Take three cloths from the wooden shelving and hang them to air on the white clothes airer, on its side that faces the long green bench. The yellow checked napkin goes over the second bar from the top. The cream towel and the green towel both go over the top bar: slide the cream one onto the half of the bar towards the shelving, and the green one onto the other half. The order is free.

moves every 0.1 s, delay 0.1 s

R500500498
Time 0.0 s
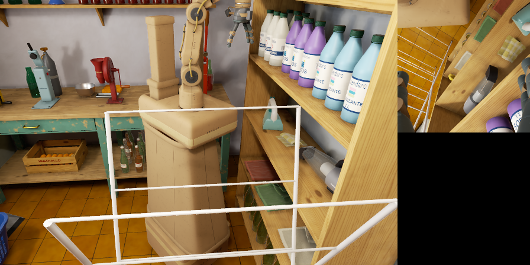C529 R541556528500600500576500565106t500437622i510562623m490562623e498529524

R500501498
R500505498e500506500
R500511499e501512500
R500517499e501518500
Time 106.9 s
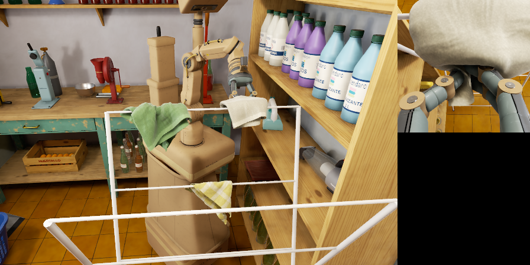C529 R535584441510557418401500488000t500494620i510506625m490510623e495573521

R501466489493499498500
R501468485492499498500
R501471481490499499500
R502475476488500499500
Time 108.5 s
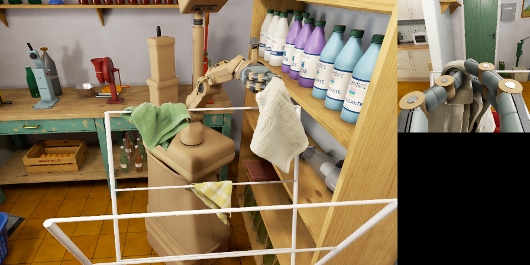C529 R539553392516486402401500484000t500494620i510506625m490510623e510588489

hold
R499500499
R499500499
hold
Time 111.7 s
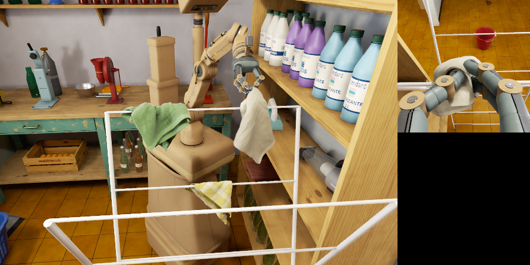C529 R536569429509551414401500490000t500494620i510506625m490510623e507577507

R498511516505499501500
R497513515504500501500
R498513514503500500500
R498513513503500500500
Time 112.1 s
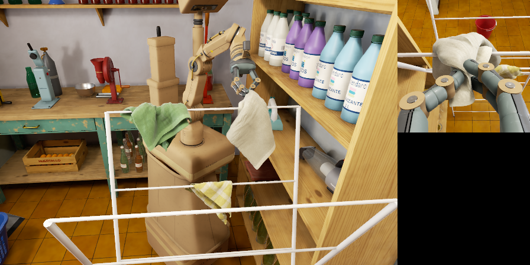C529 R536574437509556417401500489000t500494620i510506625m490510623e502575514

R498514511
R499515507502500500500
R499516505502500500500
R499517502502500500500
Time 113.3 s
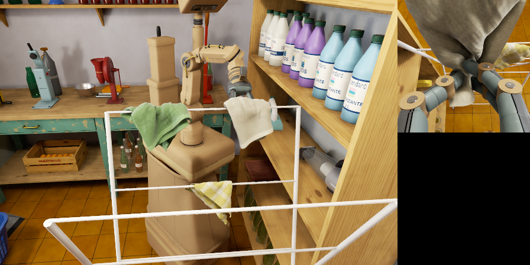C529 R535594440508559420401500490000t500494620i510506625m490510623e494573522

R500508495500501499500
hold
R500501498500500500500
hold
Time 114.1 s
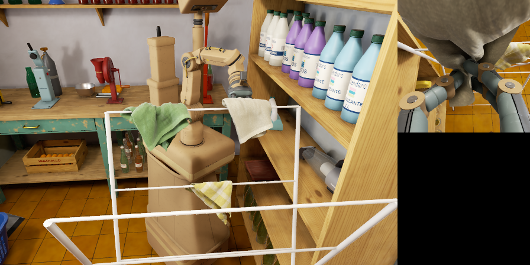C529 R536596439508558419400500490000t500494620i510506625m490510623e494573522

R499501498
hold
hold
hold
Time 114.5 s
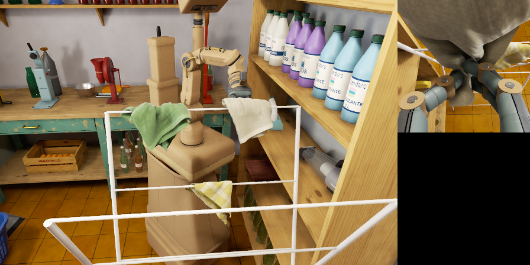C529 R535596439508558419400500490000t500494620i510506625m490510623e494573522

Rt500526482i500474484m500479488
R500500498t500505496i500495495m500497497
Rt500479502i500521499m500519501
Rt500469502i500526499m500526500
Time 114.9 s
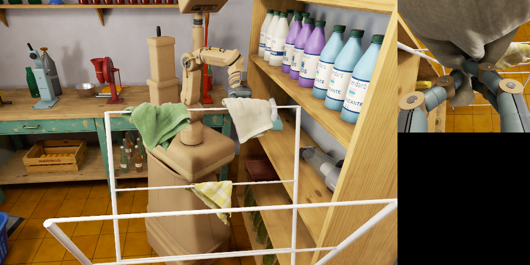C529 R535596439508558419400500490005t500492620i510509624m490513623e494573522

Rt500465501i500532498m500529500
Rt500479500i500520499m500517500
Rt500493499i500510499m500507499
Ri500502500
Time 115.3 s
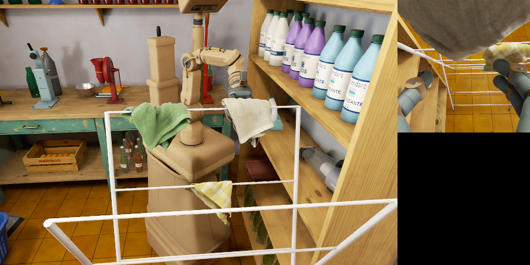C529 R535596439508559419400500490062t500461622i510536623m490538623e494573522

R499500502501500500500t500502500m500499500
R499500506502500500500
R499499511504500500500
R498498515505500501500
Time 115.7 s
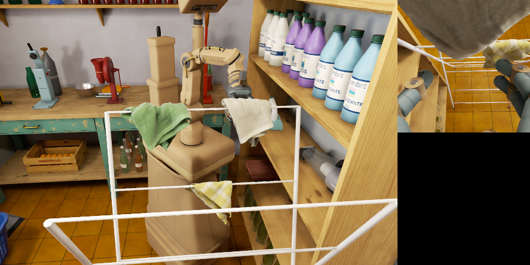C529 R535596441508560420400500490060t500462622i510537623m490537623e494573522

R498498518506499501500
R497498522507498501500
R497497525507498501500
R497497527507497501500
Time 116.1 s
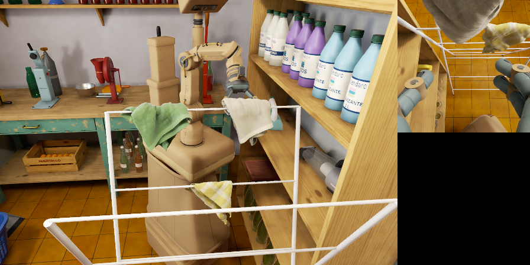C529 R534595452509568427401500488060t500462622i510537623m490537623e490573525

R497497527508496501500
R497497524507496500500
R498498517505497500500
hold
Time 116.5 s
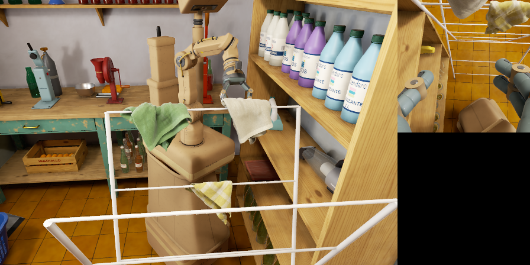C529 R533593462512574433401501483060t500462622i510537623m490537623e487573527

hold
hold
hold
hold
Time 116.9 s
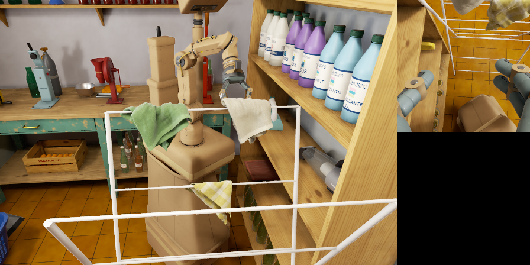C529 R533593463512575435402500482060t500462622i510537623m490537623e487573528

hold
hold
hold
hold
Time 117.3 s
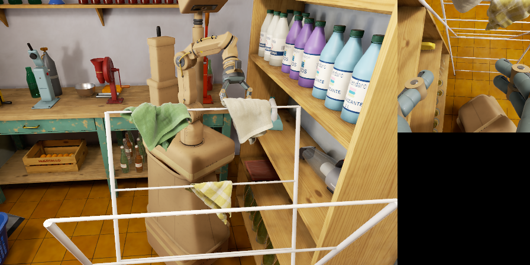C529 R533593463512575435402500482060t500462622i510537623m490537623e487573528

hold
hold
hold
hold
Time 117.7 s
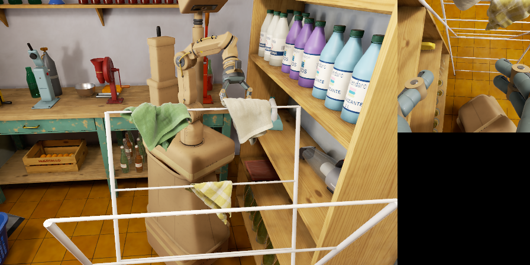C529 R533593463512575435402500482060t500462622i510537623m490537623e487573528

hold
hold
hold
hold
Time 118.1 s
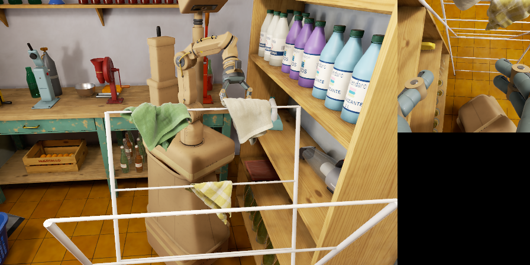C529 R533593463512575435402500482060t500462622i510537623m490537623e487573528

hold
hold
hold
hold
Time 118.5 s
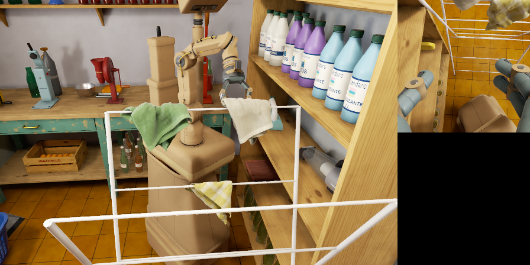C529 R533593463512575435402500482060t500462622i510537623m490537623e487573528

done
